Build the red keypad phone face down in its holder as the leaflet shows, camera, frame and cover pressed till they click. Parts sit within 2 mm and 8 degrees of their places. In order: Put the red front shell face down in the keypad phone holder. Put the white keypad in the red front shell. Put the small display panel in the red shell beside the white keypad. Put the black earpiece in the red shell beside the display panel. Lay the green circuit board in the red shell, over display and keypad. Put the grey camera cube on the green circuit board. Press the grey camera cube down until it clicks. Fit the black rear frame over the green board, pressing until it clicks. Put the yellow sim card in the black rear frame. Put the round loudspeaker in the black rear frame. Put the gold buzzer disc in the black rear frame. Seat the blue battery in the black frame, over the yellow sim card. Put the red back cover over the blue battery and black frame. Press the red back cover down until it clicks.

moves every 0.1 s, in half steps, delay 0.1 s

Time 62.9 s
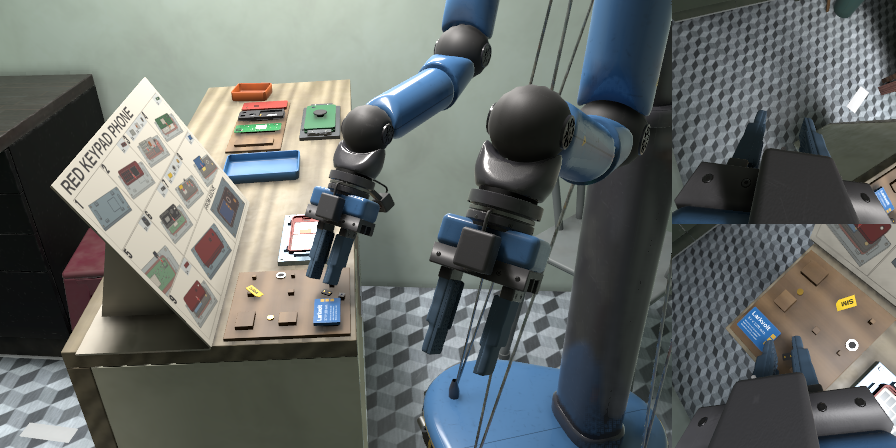C531 R484645444466580451418500558021e550590538 L521613364466582454419500559043e584595451

R499508502500498500500
R499518502
R499520502
R500518500
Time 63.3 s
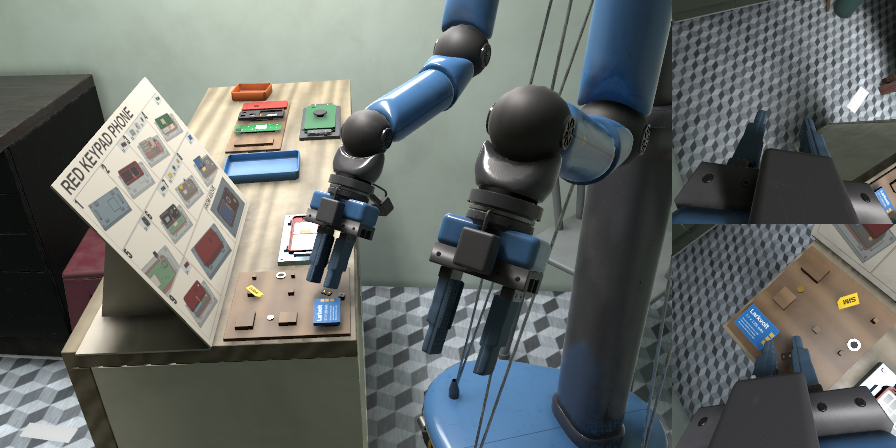C531 R484647445466580451418500557021e550590538 L521613364466582454419500559043e584595451

R500514500
R500510500
hold
hold
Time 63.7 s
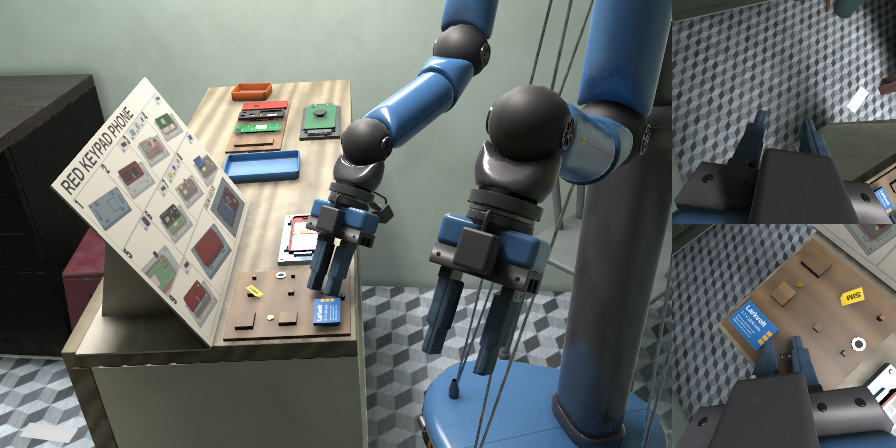C531 R484650445466580451418500557021e549589538 L521613364466582454419500559043e584595451

R500500500500500500497
hold
hold
hold
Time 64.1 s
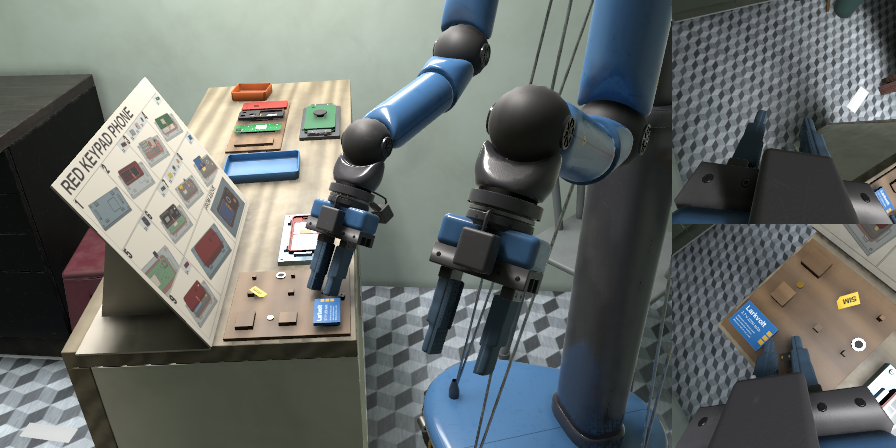C531 R484650445466580451418500557018e549589538 L521613364466582454419500559043e584595451

R500500500500500500497
hold
R500500500500500500497
hold
hold
R500500500500500500496
R500500500500500500508
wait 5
R500492500
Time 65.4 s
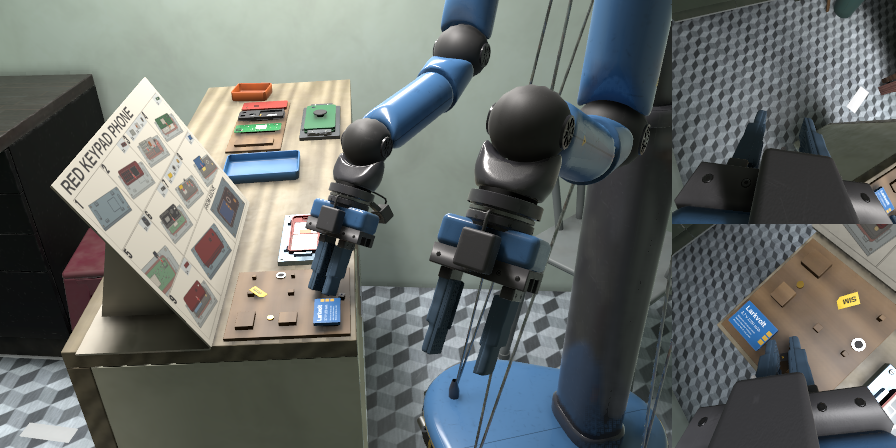C531 R484650445466580451418500557015e549589538 L521613364466582454419500559043e584595451

R499480502
R500462508500498500500
R498450522500494500500
R492450552500484500500
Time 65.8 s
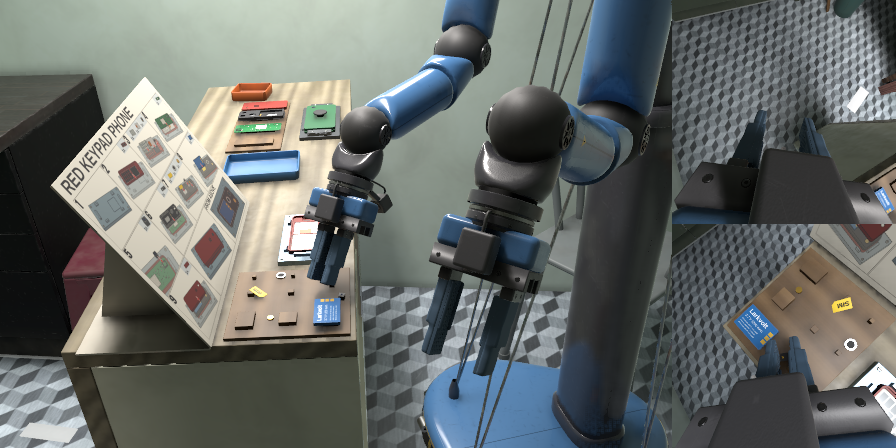C531 R484646445466580451417500556015e550590539 L521613364466582454419500559043e584595451

R485458583500476500500
R483474603500468500500
R484490610500464500500
R483500612500462500500
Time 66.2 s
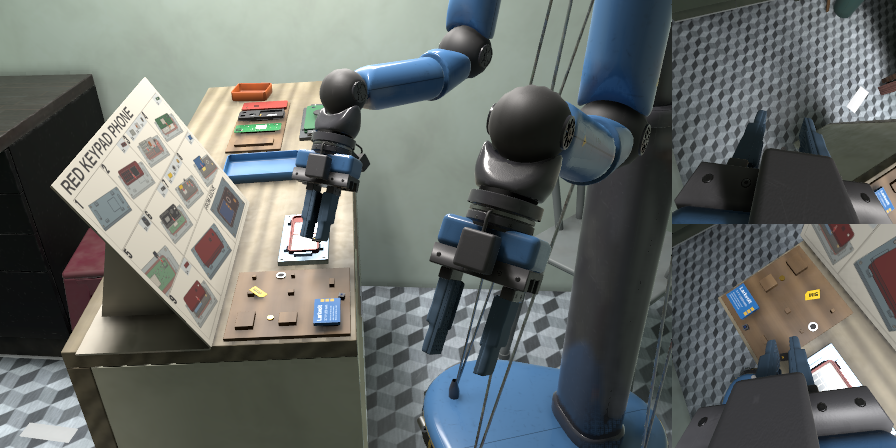C531 R481637464477580445408500538015e553593549 L521613364466582454419500559043e584595451

R482508607500462500500
R484516600500466500500
R486524587500472500500
R489530568500478500500
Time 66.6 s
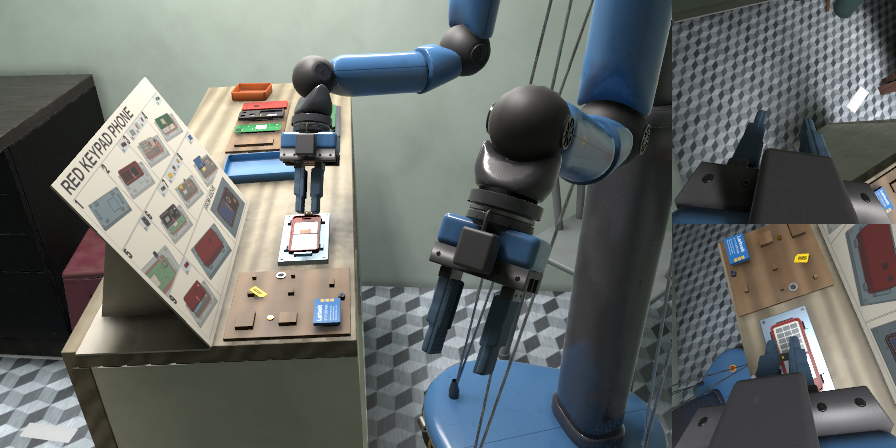C531 R477639487492580440401500513015e554594557 L521613364466582454419500559043e584595451

R492532550500484500500
R495528532502490501500
R497520518
R497510510500498500500
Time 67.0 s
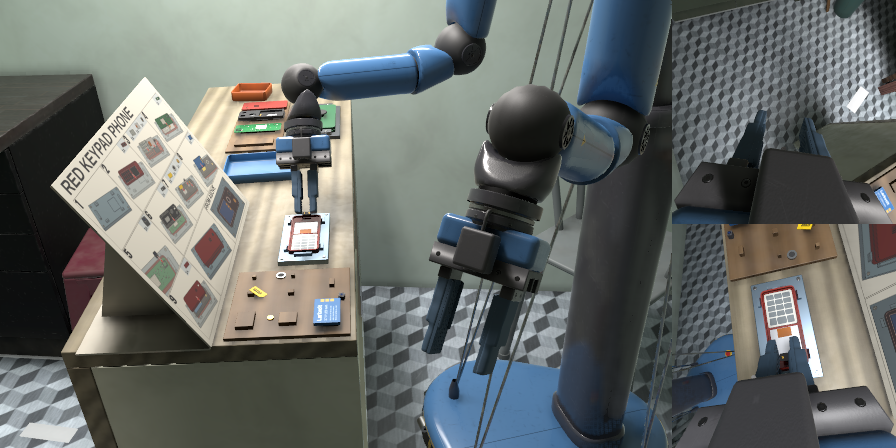C531 R476645497499580440400500502015e552594558 L521613364466582454419500559043e584595451

R499504504500498500500
hold
hold
hold
R501506502
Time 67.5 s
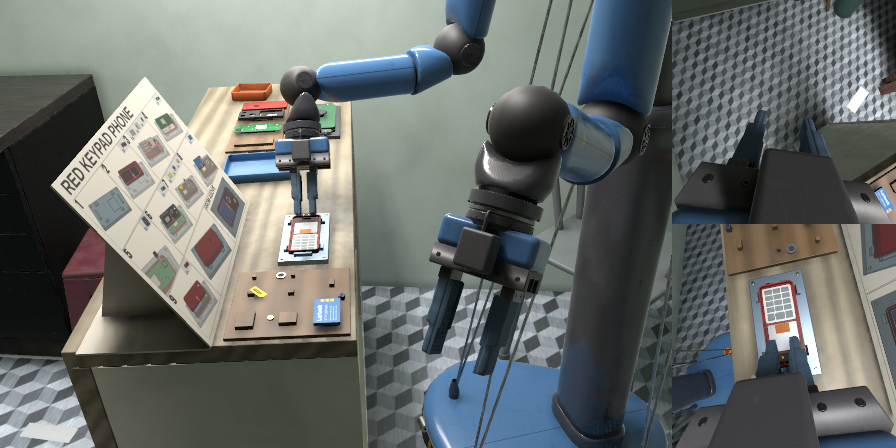C531 R476646498500580440400500501015e551594559 L521613364466582454419500559043e584595451

R501510502502498501500
R500510500
R498506499
R500504500
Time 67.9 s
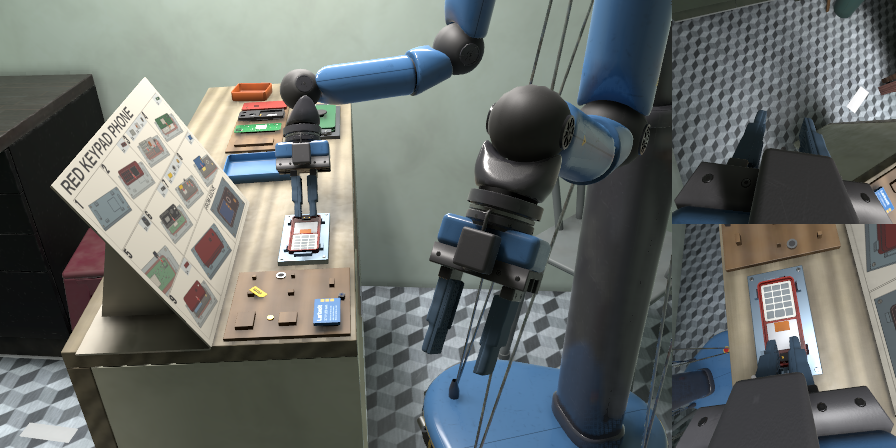C531 R476648498500580440400500500015e551593558 L521613364466582454419500559043e584595451

hold
hold
R502500501500500500510
R502500501500500500505
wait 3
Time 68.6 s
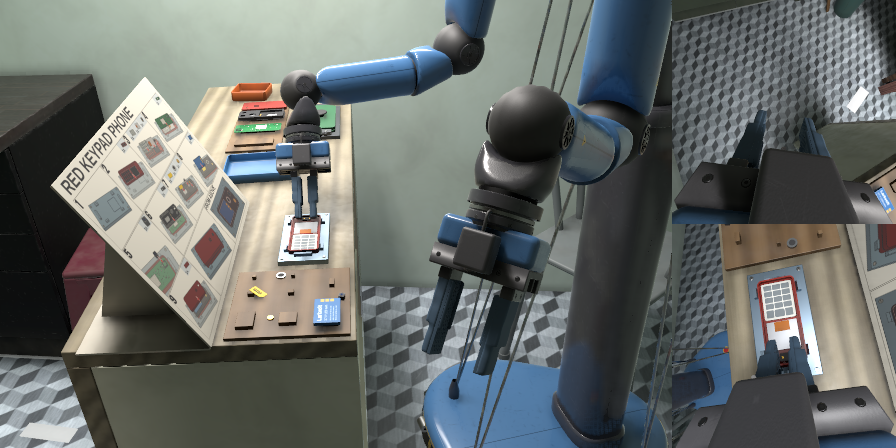C531 R476648498500580440400500500015e551593558 L521613364466582454419500559043e584595451

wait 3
R500492500
R499480502
R498460508500504500500
R493446517501508498539
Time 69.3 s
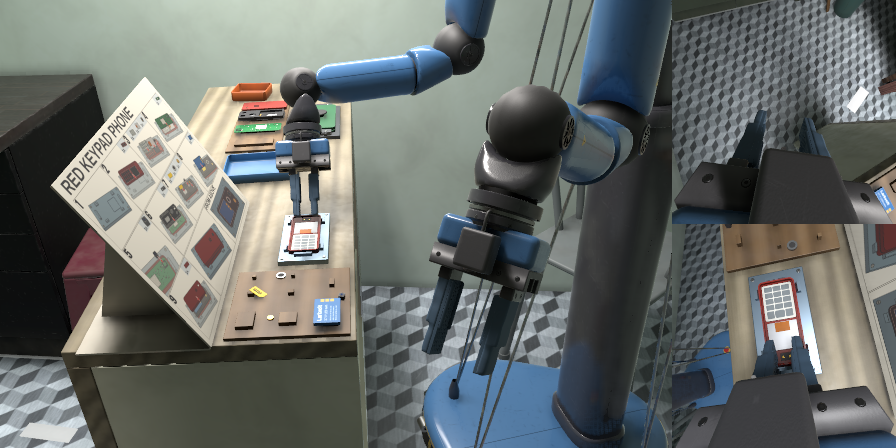C531 R476646498500580440400500500020e551594559 L521613364466582454419500559043e584595451

R483444547501516498500
R473452582502526501500
R467470603502534501500
R462486612502538499500
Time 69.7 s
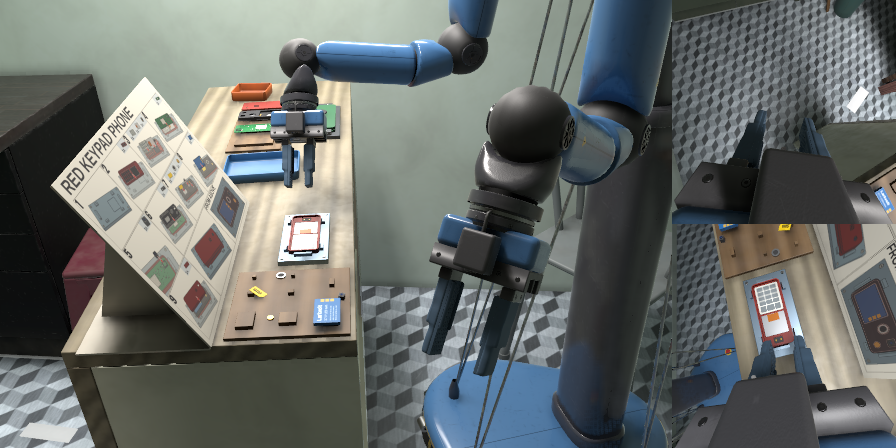C531 R472635508493581442401500513033e554594561 L521613364466582454419500559043e584595451

R461494616504542499500
R461500616504546499500
R461502616505548497500
R461500618505550497500
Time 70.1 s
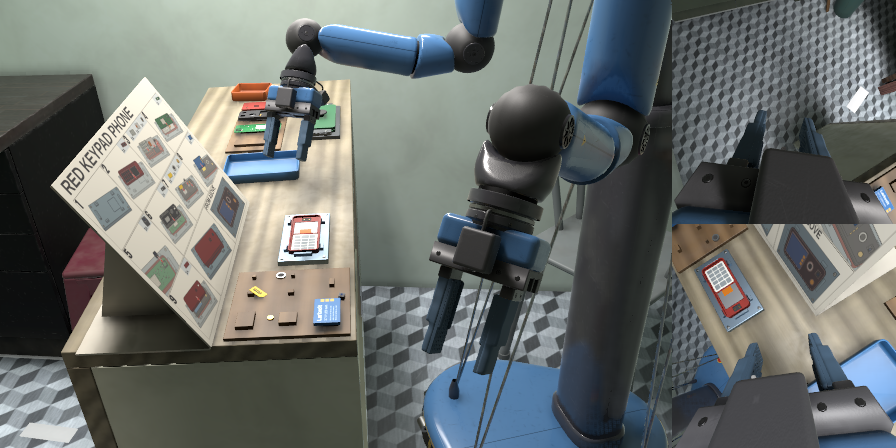C531 R464633533476582448410500543059e557595564 L521613364466582454419500559043e584595451

R459500617505550497500
R458502619505552497500
R460502620505552497500
R462502620503550497500
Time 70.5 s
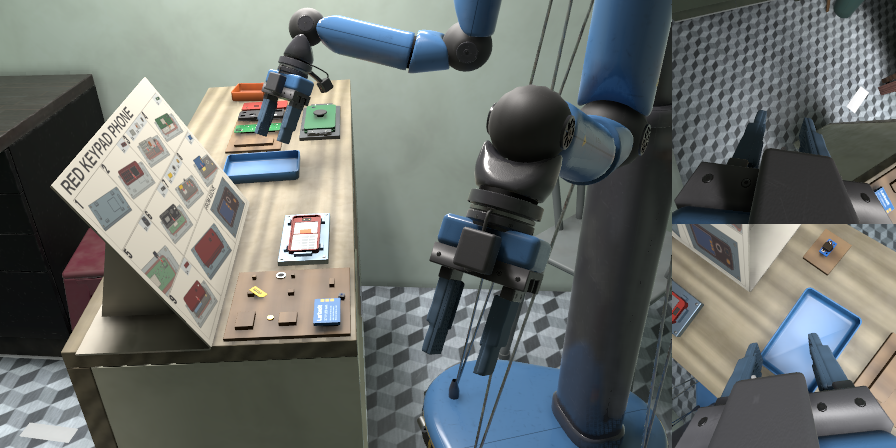C531 R455633559461584463432501573059e556594566 L521613364466582454419500559043e584595451

R462502620503550497500
R460502620503548497500
R463504618503546497500
R464508614503542497500
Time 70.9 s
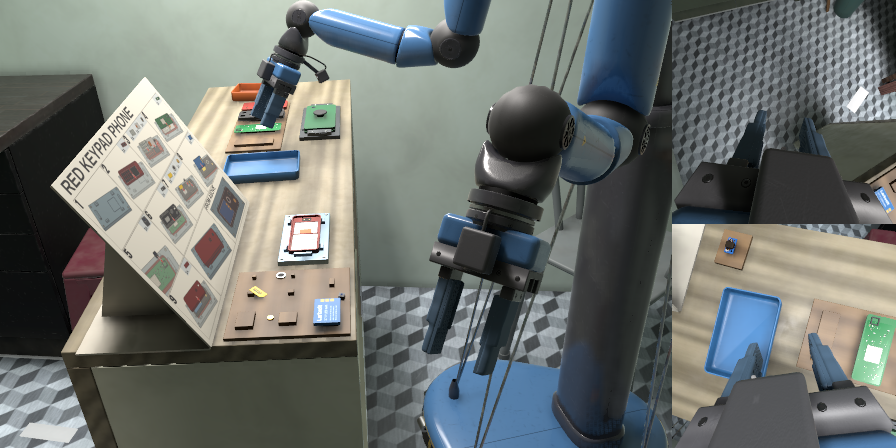C531 R447633585453586480463501593059e550593570 L521613364466582454419500559043e584595451

R468518605503536497500
R472524592501530498500
R480530571501524498500
R485532552502518499500
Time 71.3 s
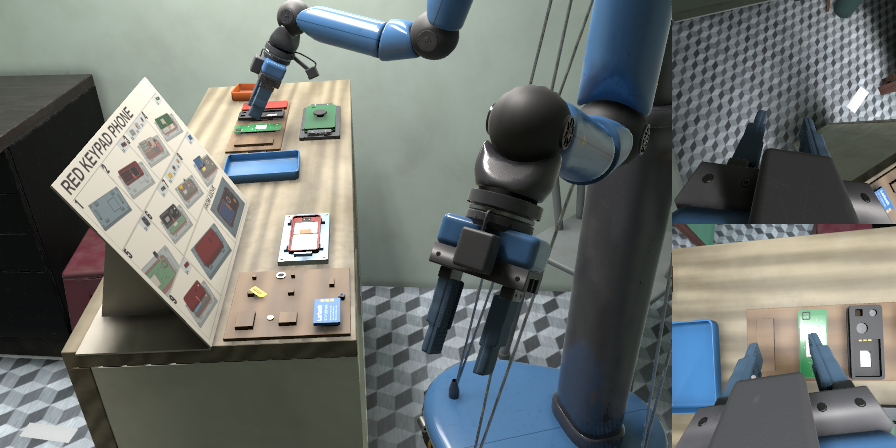C531 R440637608451587494490501599059e541590577 L521613364466582454419500559043e584595451

R491528533502512499500
R495522519500506500500
R497512510500504500500
hold
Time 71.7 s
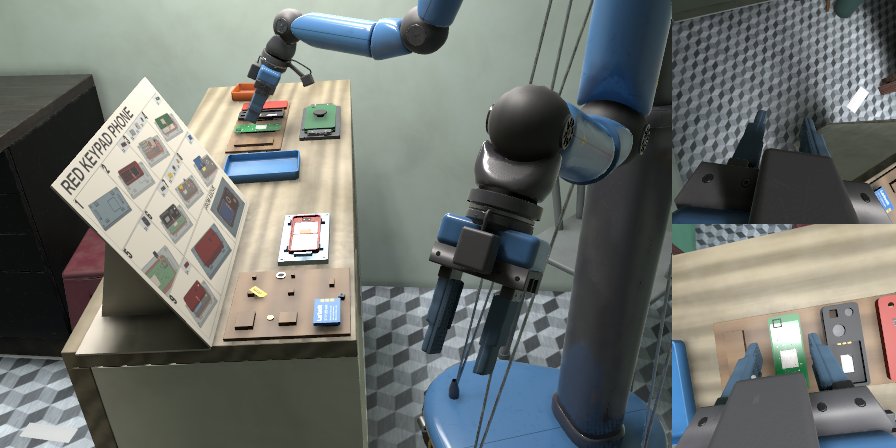C531 R438643616452588499499501600059e537588580 L521613364466582454419500559043e584595451

hold
hold
hold
R500508500
R501518498
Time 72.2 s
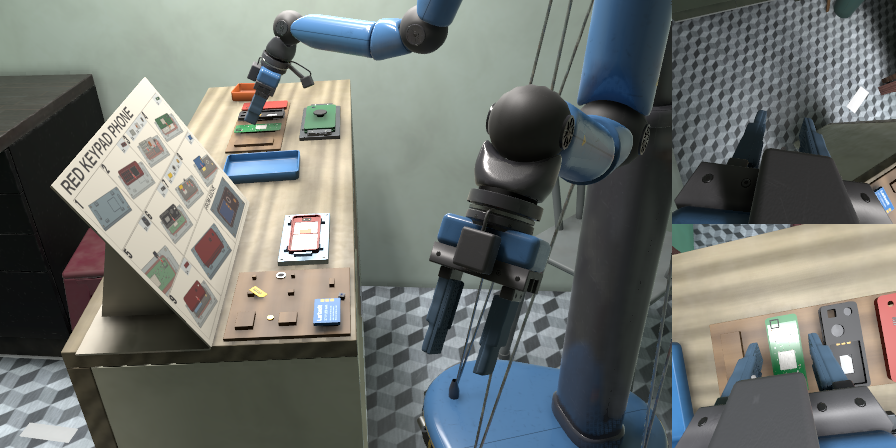C531 R438644616452588500500500600059e537588580 L521613364466582454419500559043e584595451

R501520498
R500518500
R500514500
R500510500500500500497
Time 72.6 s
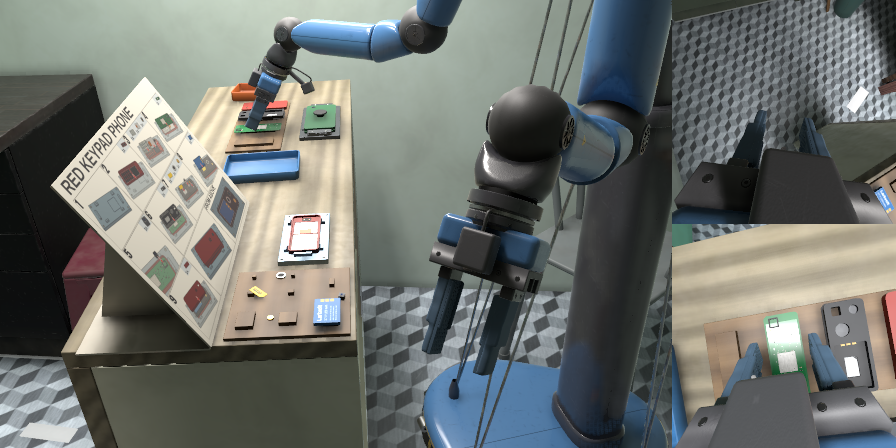C531 R438647616452588500500500600059e537588580 L521613364466582454419500559043e584595451

R500506500
hold
hold
hold
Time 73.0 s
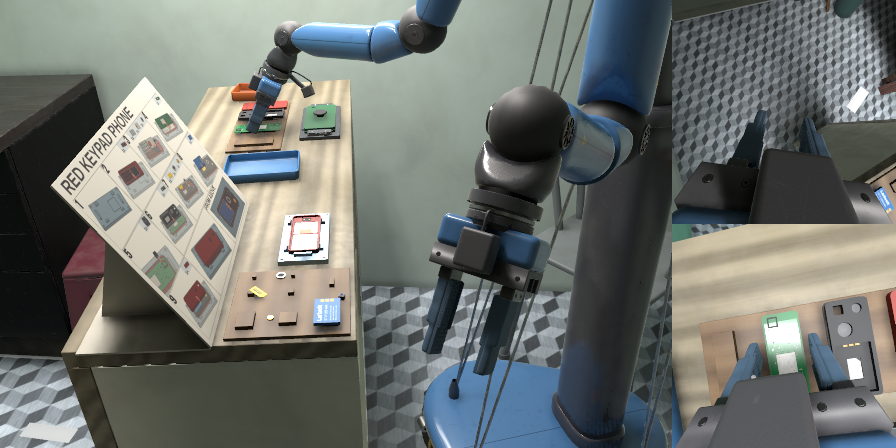C531 R438649616452588500500500600059e537588580 L521613364466582454419500559043e584595451

R500498500500500500497
hold
R500500500500500500497
hold
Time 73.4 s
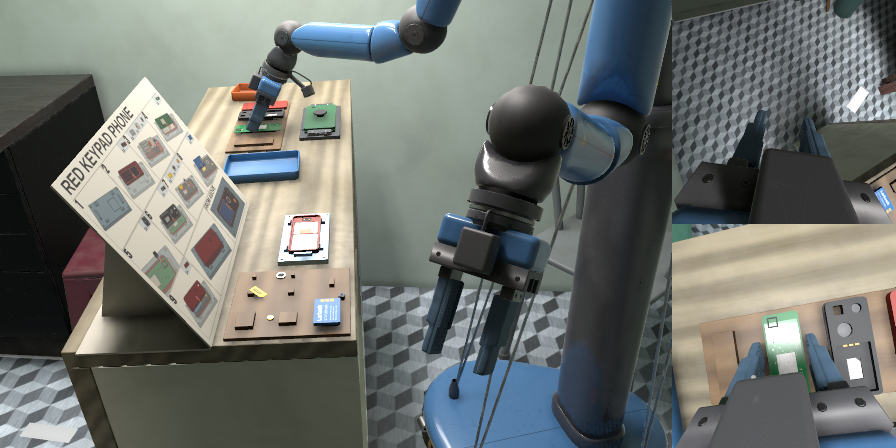C531 R438649616452588500500500600053e537588580 L521613364466582454419500559043e584595451

R502500501500500500497
hold
R500498500500500500497
hold
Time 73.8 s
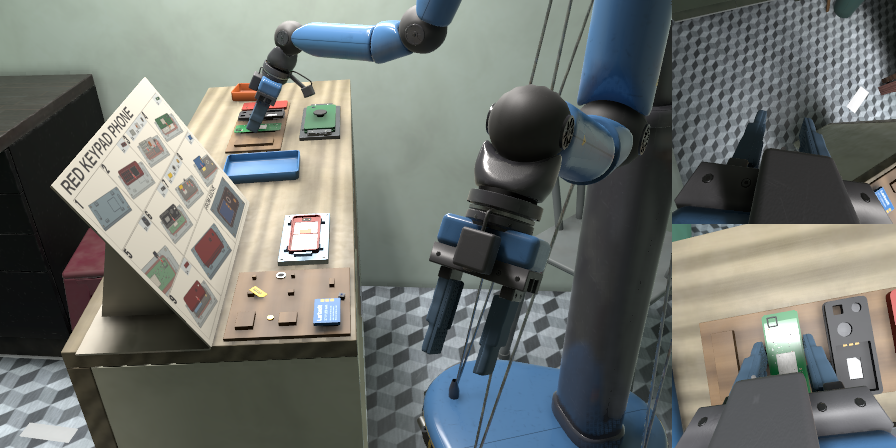C531 R438649616452588500500500600046e537588580 L521613364466582454419500559043e584595451

hold
hold
R500492500
R501480498
R506464485500504500500
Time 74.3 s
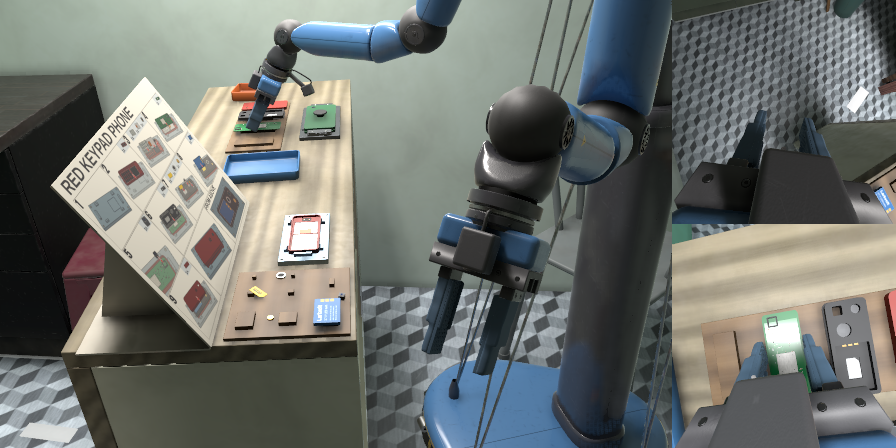C531 R438648616452588500500500600046e537588580 L521613364466582454419500559043e584595451

R512454466500508500500
R519460433500518500500
R526472401500528500500 L502500499
R532486386500534500500
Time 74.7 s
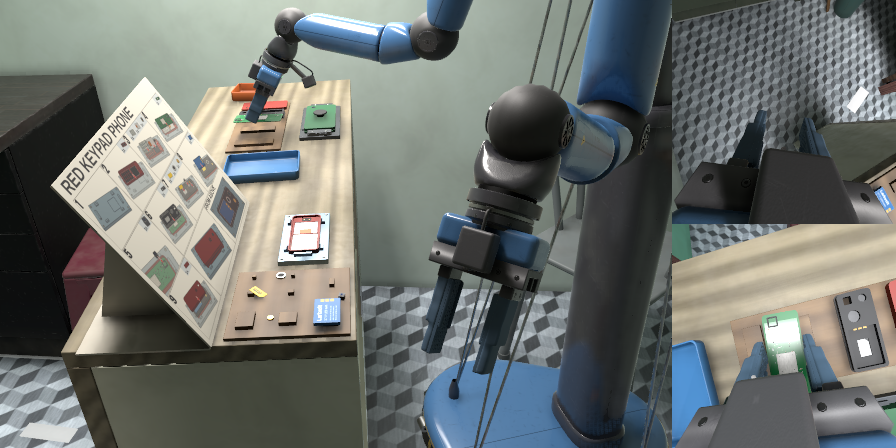C531 R441639606452588505510500599046e542591575 L521613364466582454419500559043e584595451

R532496384499538502500
R533500384499542502500
R532500384500544500500
R532500386500546500500
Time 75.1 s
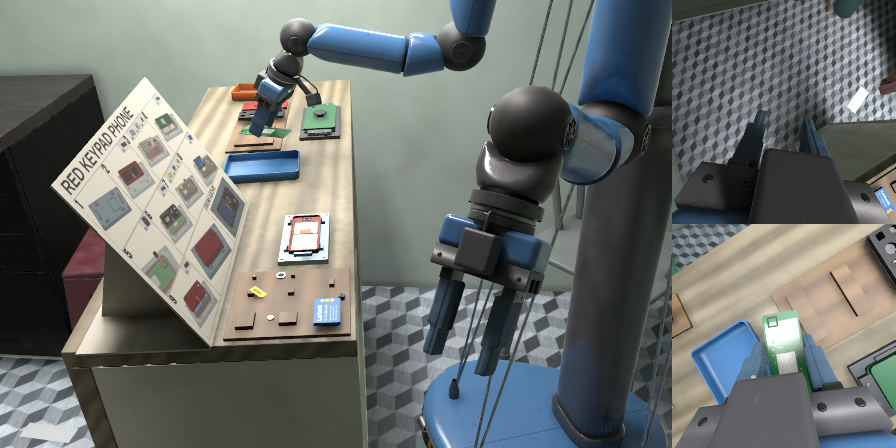C531 R448638580455587519539500592046e553594565 L521613363466582454419500559043e584595451

R532500384499548502500
R535500383499550502500
R537500384498550499500
R539502384498550499500
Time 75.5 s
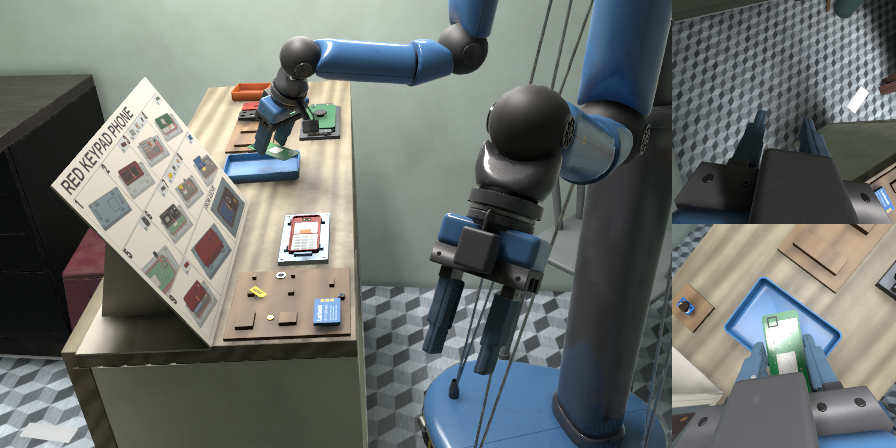C531 R456638555464586535569500572046e553594560 L521613364466582454419500559043e584595451

R537502384498550499500
R537500382498550499500
R537500382498548499500
R537502382499546498500
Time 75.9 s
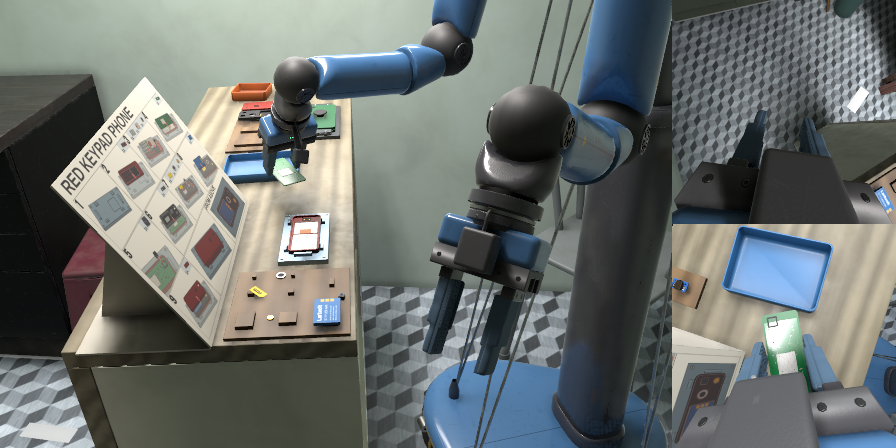C531 R464638529478586546591501542046e544591549 L521613364466582454419500559043e584595451

R535504381499542498500
R533508389500538500500
R532514401498532499500
R525520420498524499500
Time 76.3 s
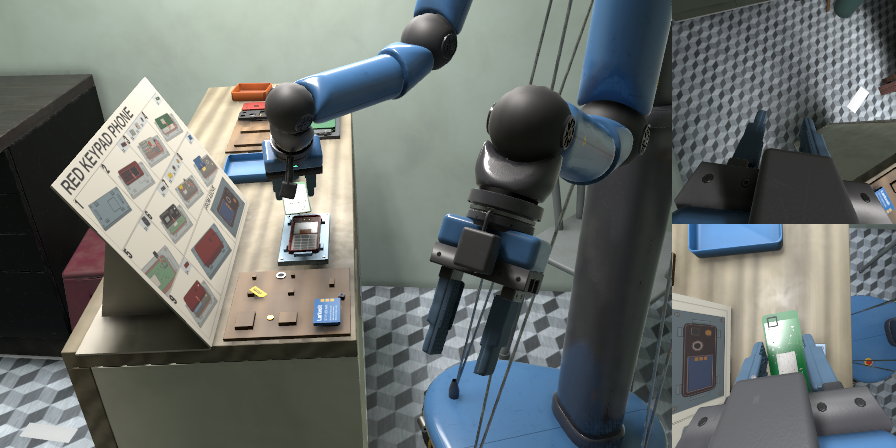C531 R472640504493586551599501513046e534582532 L521613364466582454419500559043e584595451

R517524438498518499500
R513524460498512499500
R506520479498508499500
R503514490
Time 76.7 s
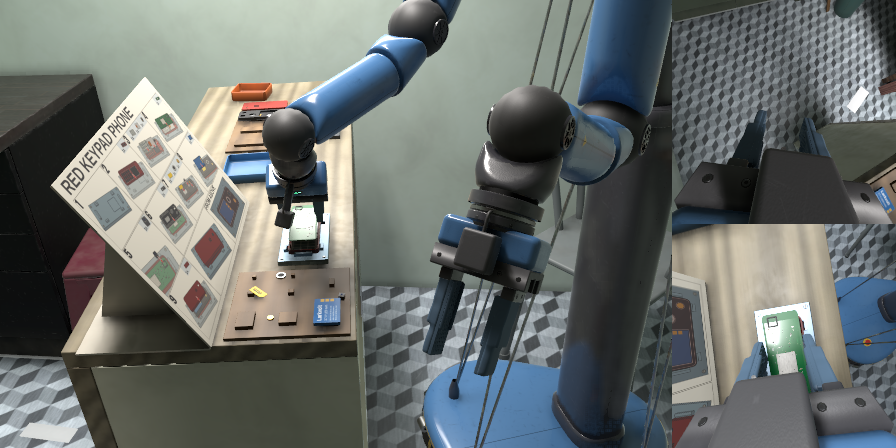C531 R475645492499586551600501500046e528573520 L521613364466582454419500559043e584595451

R501506496
hold
hold
R500504500
R501510498
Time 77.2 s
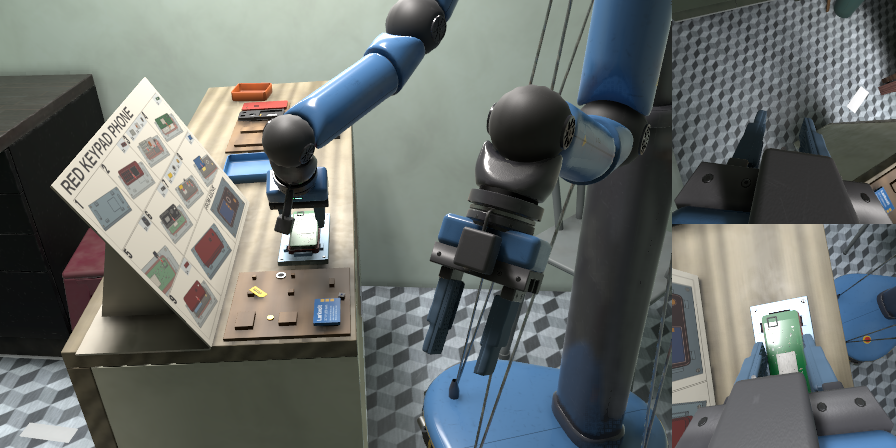C531 R476646491500586550600500500046e527572519 L521613364466582454419500559043e584595451

R501508498
hold
hold
R500500500500500500506
hold
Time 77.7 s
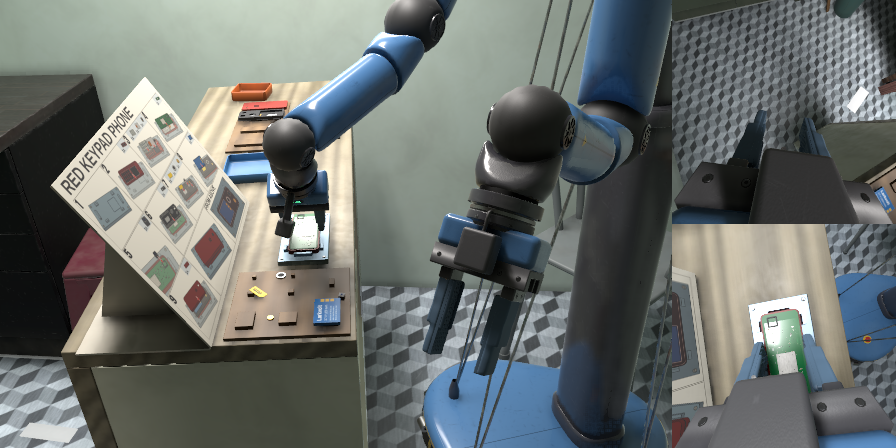C531 R476648491500586550600500500046e526571518 L521613364466582454419500559043e584595451

hold
hold
hold
R499500502
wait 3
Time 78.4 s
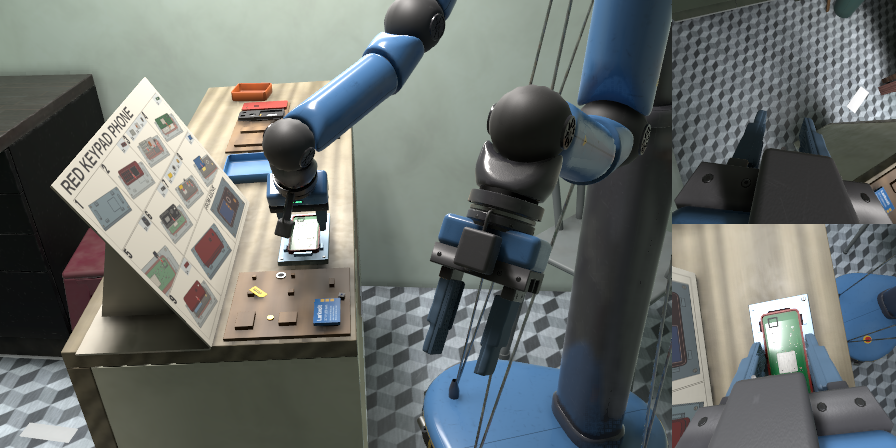C531 R476648491500586550600500500052e526571518 L521613364466582454419500559043e584595451

R500492500
R501482498500498500500
R503468490500490500500
R506458479500478500465
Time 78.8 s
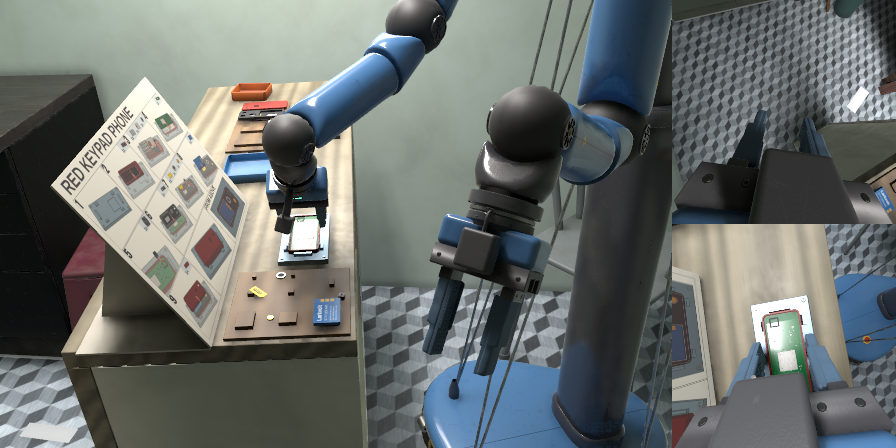C531 R476645491499586550600500501052e527571518 L521613364466582454419500559043e584595451

R510466465502456501500
R511480455502436501500
R509488453504426501500
R507492452503424503500
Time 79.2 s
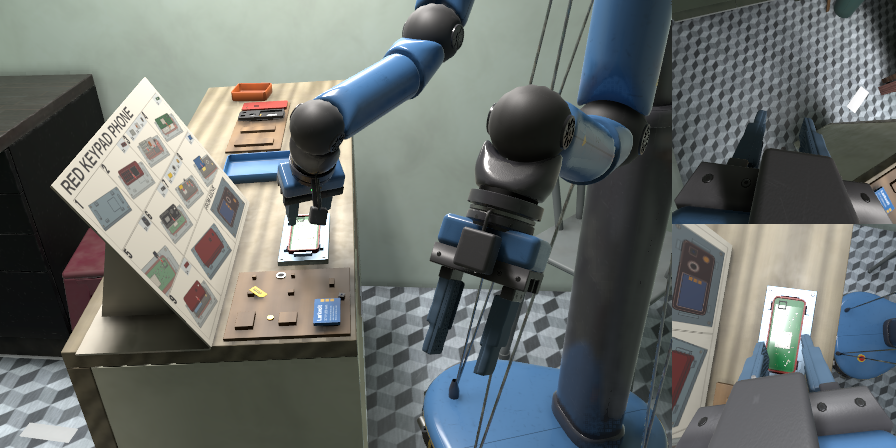C531 R477639483480586547593500538035e534576519 L521613364466582454419500559043e584595451

R509496455501424502500
R508498457501422502500
R508498458501422502500
R509498459501422502500
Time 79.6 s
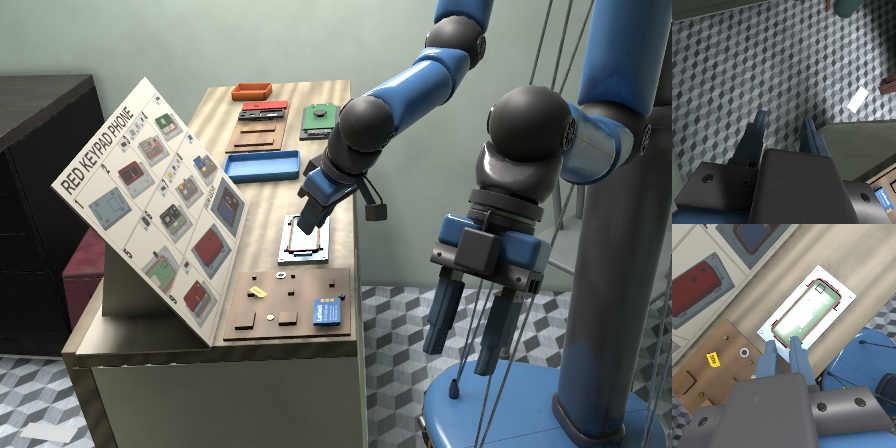C531 R479638474458585532562501579017e544582524 L521613364466582454419500559043e584595451

R510500457501422502500
R511500455501422502500
R512500456501424504500
R514502456499424504500
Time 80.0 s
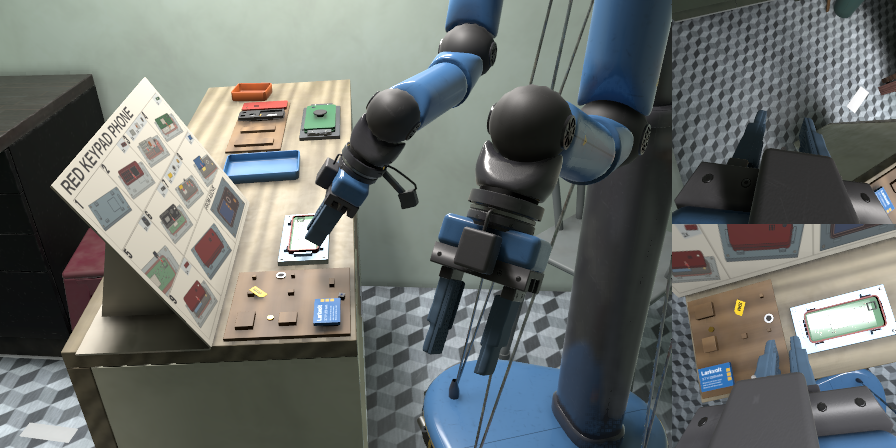C531 R481638463445583500500500600017e551588533 L521613364466582454419500559043e584595451

R516504457499422504500
R516502457499422504500
R516504457499422502500
R519506455498422501500
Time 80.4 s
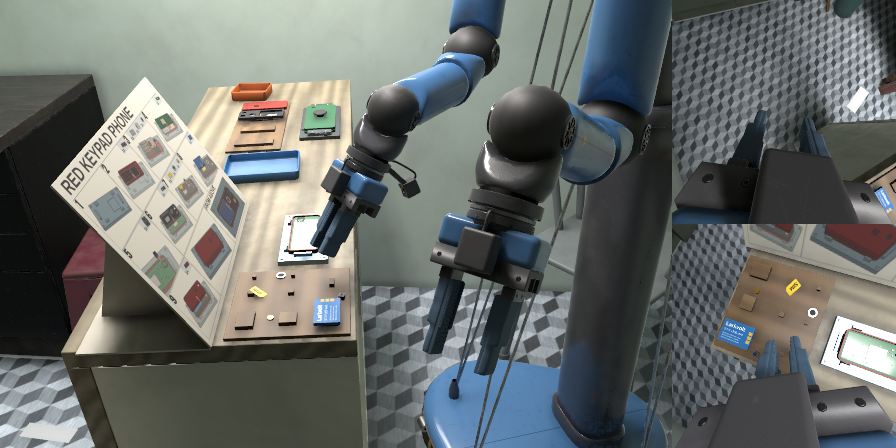C531 R485638453452582468445500583017e554591540 L521613364466582454419500559043e584595451

R518508457498428501500
R518512459498434501500
R516514465498444501500
R514516473498454501500
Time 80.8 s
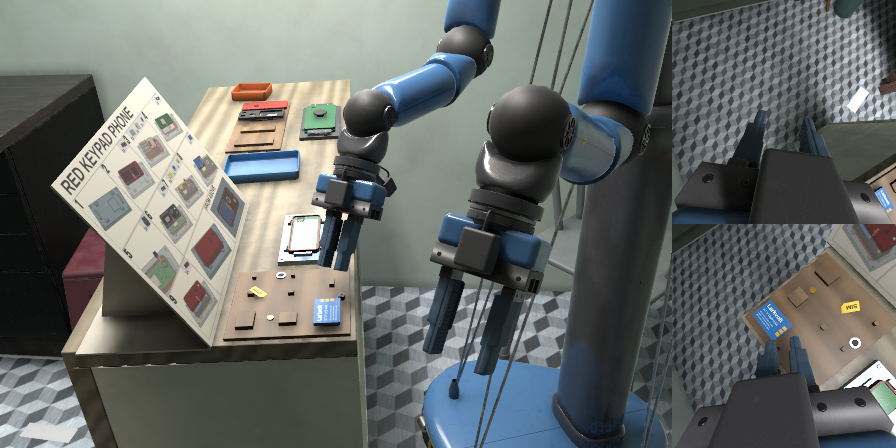C531 R489640444474581447411501545017e551591541 L521613364466582454419500559043e584595451

R509514482499466502500
R507512490499478502500
R504508495500490500500
hold
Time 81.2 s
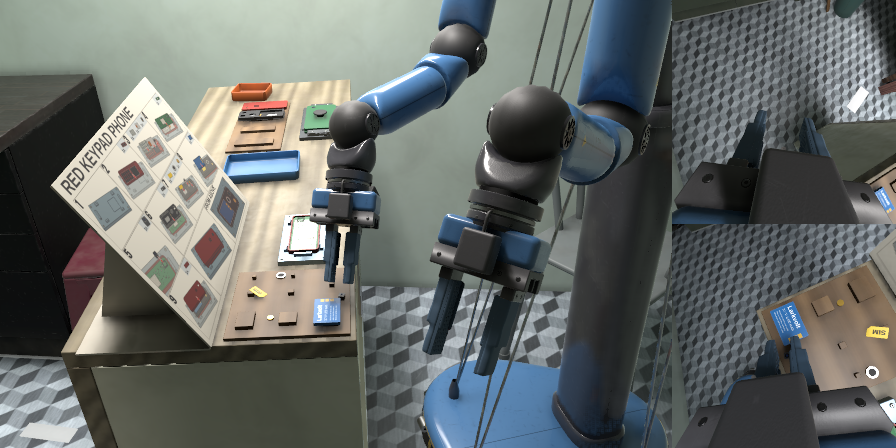C531 R491643441485580442403500525017e548589538 L521613364466582454419500559043e584595451

R500498500
R502500501500500500500
hold
R500508500500498500500
R499516502
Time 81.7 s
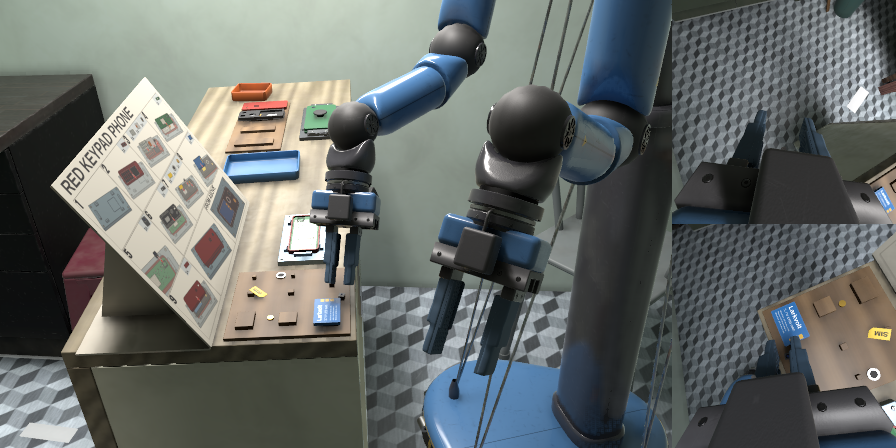C531 R491644440486580442403500523017e547589538 L521613364466582454419500559043e584595451

R499520502
R500518500
R500514500
R500510500
